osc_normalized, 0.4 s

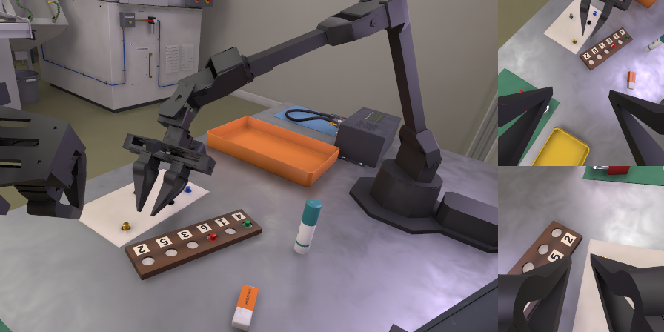R 388 -47 49, -16 62 -77, 97 25 0, 22. L 318 146 179, 15 -50 -85, -87 -47 12, 66. Camera 59 259 369, 42 -78 -46, -84 -53 14

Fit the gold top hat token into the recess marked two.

[0.145, 0.096, -0.097, 0.015, -0.001, -0.199, 0.33, 0.000, 0.000, 0.000, 0.000, 0.000, 0.000, -1.00]
